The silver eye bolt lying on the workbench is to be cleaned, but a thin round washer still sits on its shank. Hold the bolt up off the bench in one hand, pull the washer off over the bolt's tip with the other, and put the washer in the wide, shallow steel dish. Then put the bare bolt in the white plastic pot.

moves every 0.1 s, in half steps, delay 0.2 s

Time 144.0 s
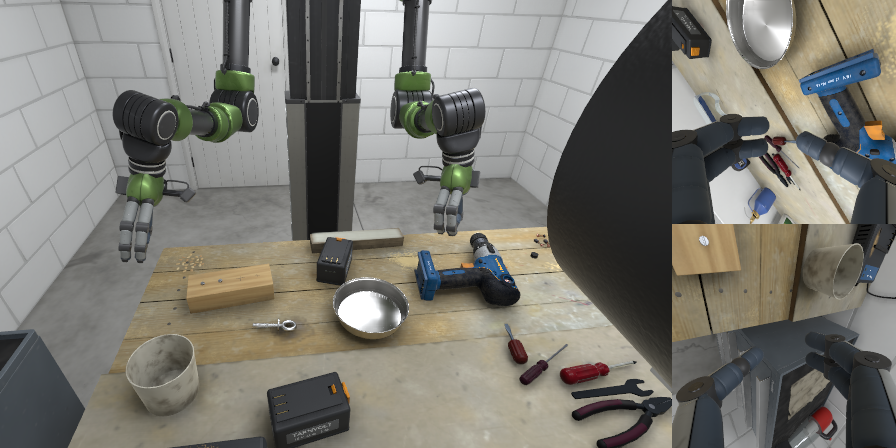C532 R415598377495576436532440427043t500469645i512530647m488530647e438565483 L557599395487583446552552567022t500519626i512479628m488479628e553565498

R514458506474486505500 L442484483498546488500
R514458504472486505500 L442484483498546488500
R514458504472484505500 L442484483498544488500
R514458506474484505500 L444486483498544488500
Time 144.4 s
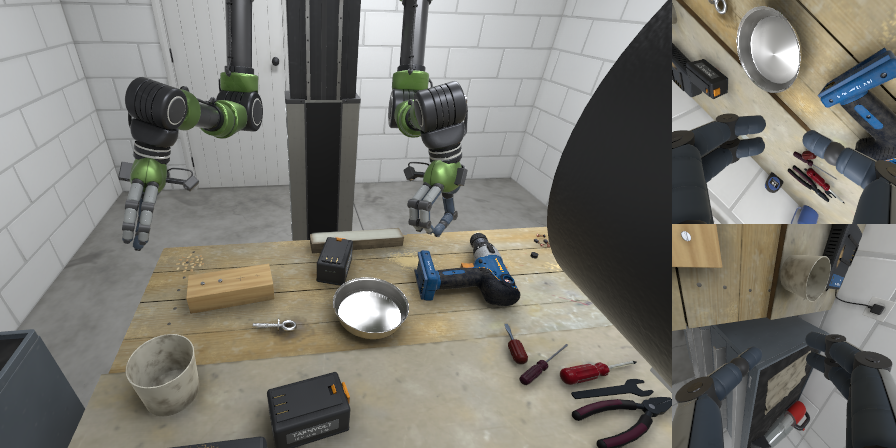C532 R417591378499565424540431440044t500469646i512530647m488530647e439567491 L547596392479584450572548550033t500526629i512475630m488475630e550564495

R516456506474484505500 L442486483498544488500
R516456506474484507500 L442486483498546488500
R516458506474486507500 L442484481498546486500
R514458504474486505500 L442484483498544486500
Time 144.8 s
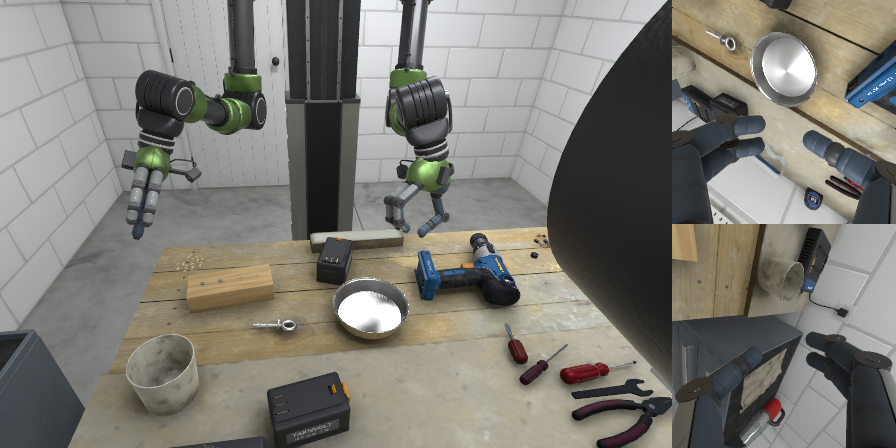C532 R420583378505552415548424456044t500469646i512530647m488530647e440568498 L537594389472585456586542528034t500526629i512475630m488475630e547563491

R514458504472486505500 L442484483498544486500
R514456504472484505500 L442484483498544488500
R516456506474484507500 L442484483498544488500
R516456506474486507500 L442482483498544488500
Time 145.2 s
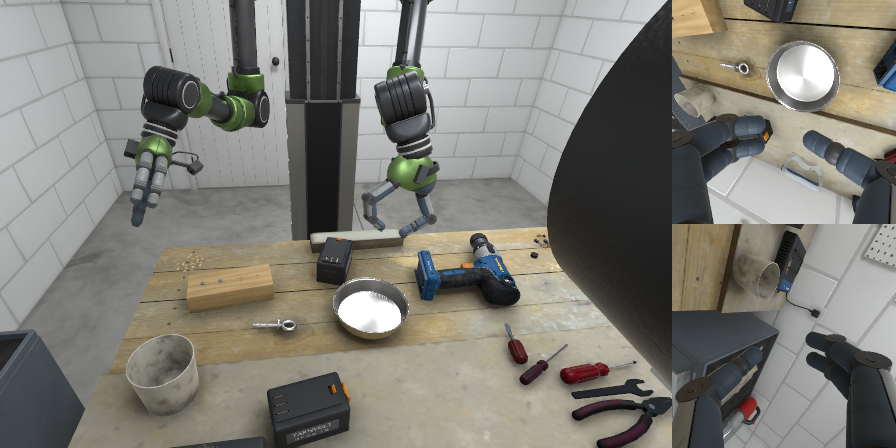C532 R422576378511539408554420473044t500469646i512530647m488530647e441569505 L526591385468588463594535502034t500526629i512475630m488475630e544561487

R516458504474486507500 L442484483498546486500
R516456504472486505500 L442484481498546486500
R516456504472486505500 L440484483498546488500
R514456504472486507500 L442484483498544488500
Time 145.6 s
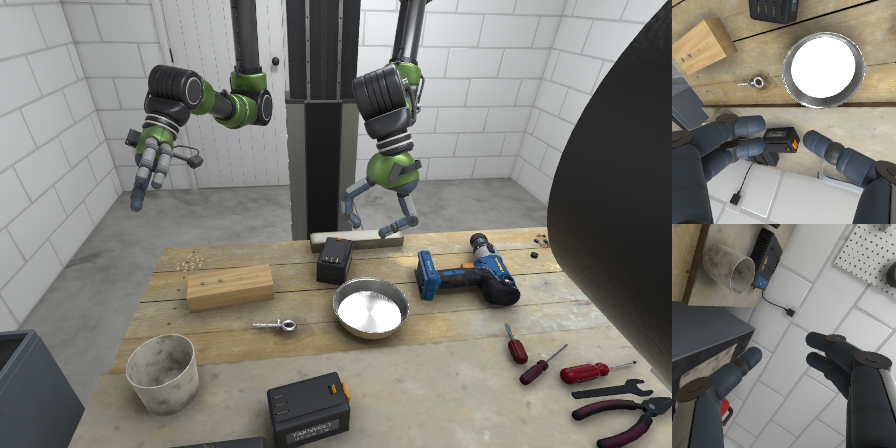C532 R425568379518524405559420491044t500469646i512530647m488530647e442569510 L516589382467590472593527476034t500526629i512475630m488475630e540558482

R514456504474486507500 L440484483498544488500
R516456506474486507500 L442484483498544486500
R516456504472486507500 L440484483496544486500
R516456504472488507500 L442484483496544486500
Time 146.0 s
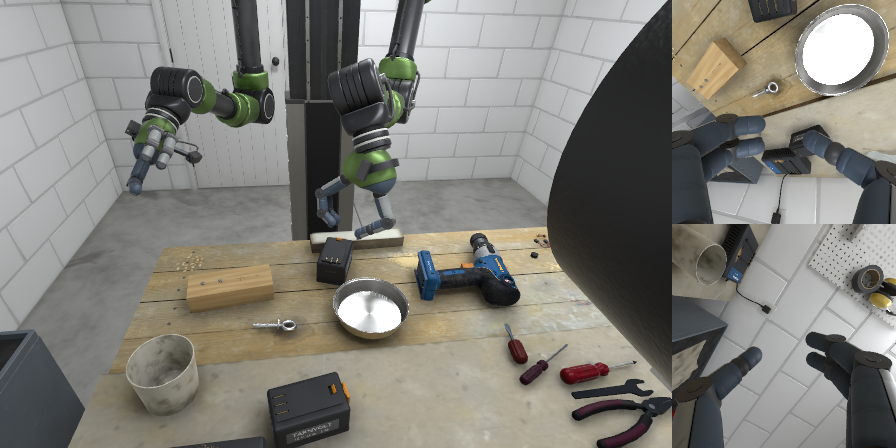C532 R428560379526510404562422509044t500469646i512530647m488530647e443569514 L505586379467593481585520451034t500526629i512475630m488475630e535554477

R516456504472488507500 L442484483496544488500
R516454504472488507500 L442482483498544488500
R516454504472488507500 L440484483498544488500
R516454504472488507500 L440484483496544486500
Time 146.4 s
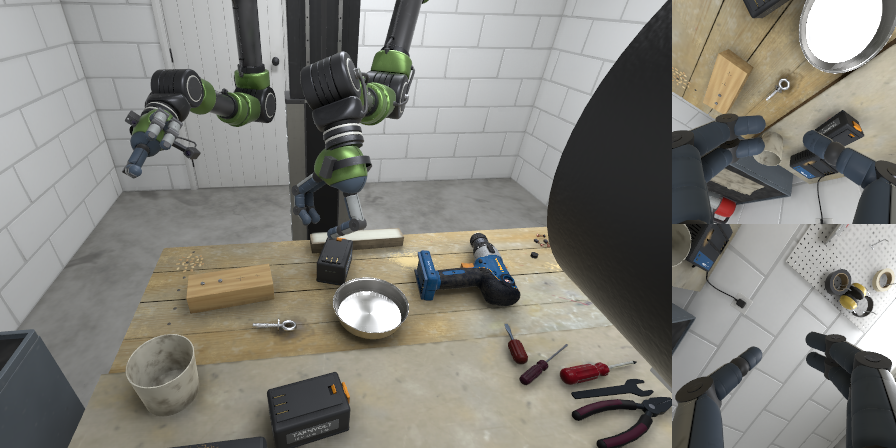C532 R430552379534495406564428526044t500469646i512530647m488530647e444569516 L495584375471595488570512430034t500526629i512475630m488475630e530550472

R516454504472490507500 L442484483496544486500
R518454504472490507500 L440482483496544486500
R518452504472490507500 L442482483496544488500
R518452502472490507500 L440484485496546488500
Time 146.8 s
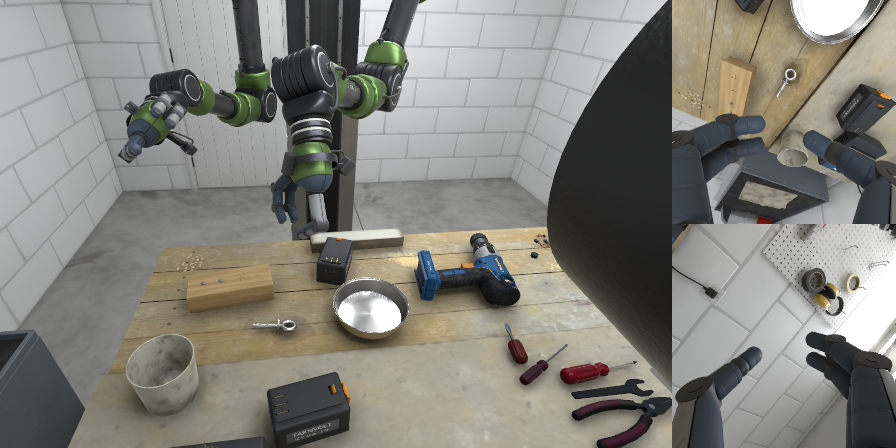C532 R433544379541482411565437543044t500469646i512530647m488530647e444569517 L484582372477597494549506413034t500526629i512475630m488475630e524544467

R516454502472492507500 L444484485496544488500
R516460502476494506500 L452486487496536490500
R512470504482496506500 L466488491496526492500
R508482504 L482494498498516496500
